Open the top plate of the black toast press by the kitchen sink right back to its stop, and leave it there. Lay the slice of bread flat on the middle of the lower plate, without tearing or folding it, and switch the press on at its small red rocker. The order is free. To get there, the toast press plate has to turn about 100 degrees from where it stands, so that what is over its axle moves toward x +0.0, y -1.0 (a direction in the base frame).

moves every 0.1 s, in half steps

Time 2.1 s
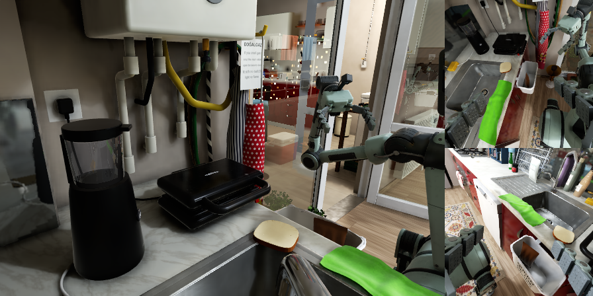C518 R594549444500546411400507503116e600601525 L639502377430562535545501589116e708525302

R500500500500500500494
R489504492504504501500
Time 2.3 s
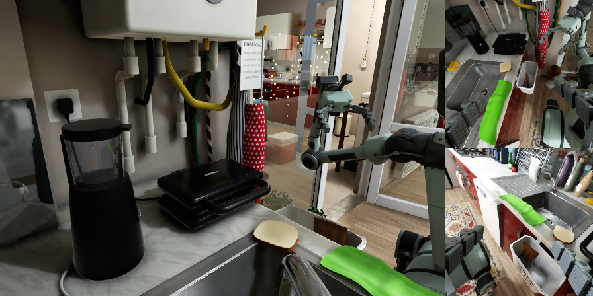C518 R594549444500547412400507504116e600601525 L639502377430562534545501589116e708525302

R469510477510510507484
R448516459517518511500
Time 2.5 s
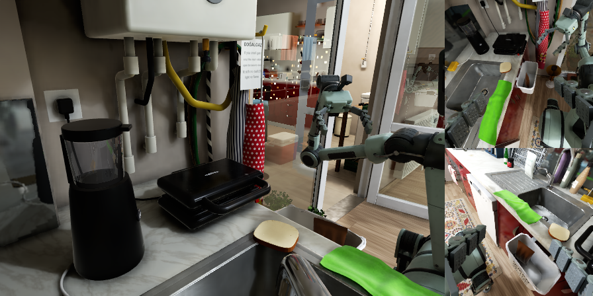C518 R589550440494551414400504509106e599598526 L639502377430562534545501589116e708525302

R429522446524526516479
R419526439530530518500
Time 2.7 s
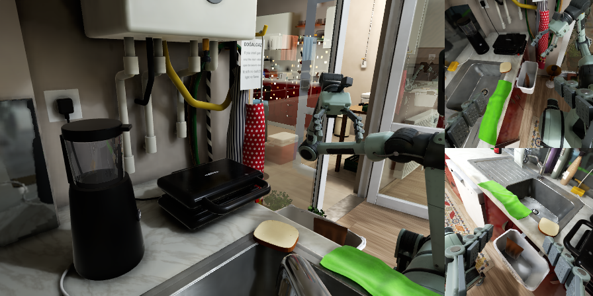C518 R581553434483559421402496519090e596591527 L638502377430562534545501589116e708525302

R418530441534534520490
R424530446534536523500
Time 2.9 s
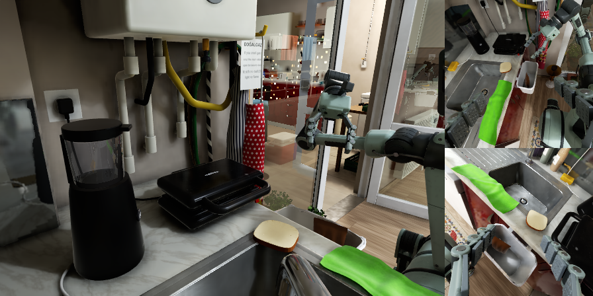C518 R572556427469567433406486530082e593580528 L638502377430562534545501589116e708525302

R431528450535536524489
R438526455535538524500
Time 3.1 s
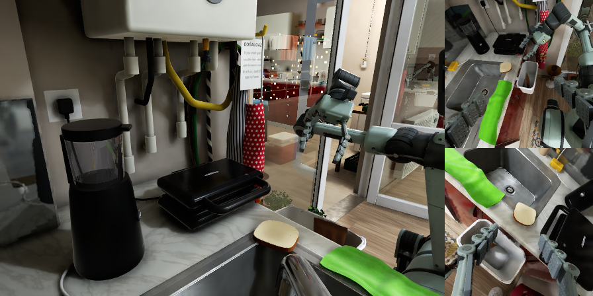C518 R564559422455572448412473540073e588566526 L638502377430562534545501589116e708525302

R441524458534538523489
R442524459535536521500e458374424
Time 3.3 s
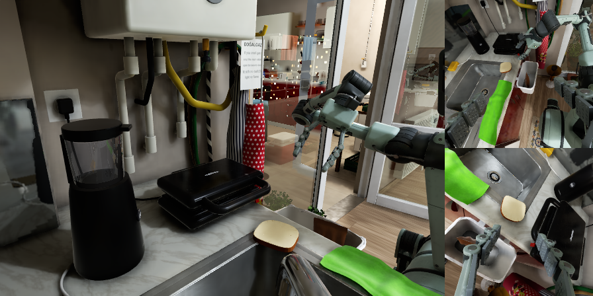C518 R558562418442574465421461547065e584551520 L639502377430562534545501589116e708525302

R445526462535536521490
R446526463535536521500
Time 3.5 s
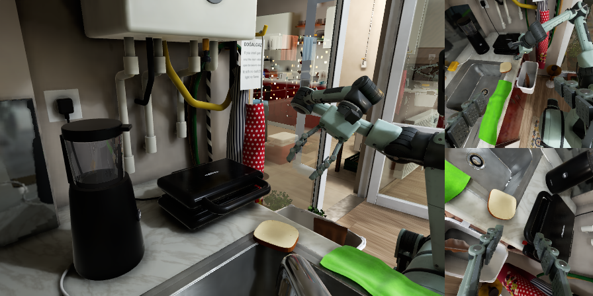C518 R552565413433573484431448551058e579538509 L638502377430562534545501589116e708525302

R446522463537536523491
R446522463535534521500
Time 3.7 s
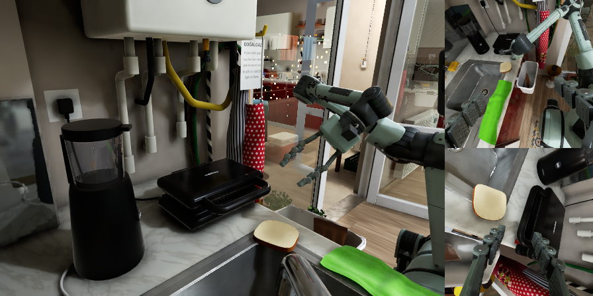C518 R546567409427568504443436551051e576526495 L639502377430562534545501589116e708525302

R449522463534534520495e482446357
R459518470531528517500
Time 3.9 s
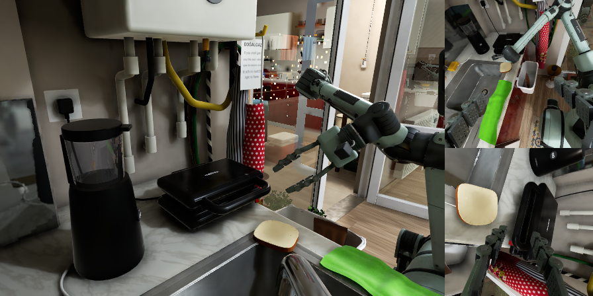C518 R542569406425563517451428550047e574520479 L639502377430562534545501589116e708525302

R472514477521520513500
R484506487511512508500
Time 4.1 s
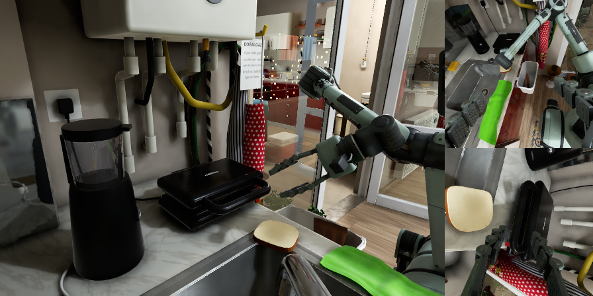C518 R538571403424557531460421546048e574518468 L638502377430562534545501589116e707525302

R494502497
hold
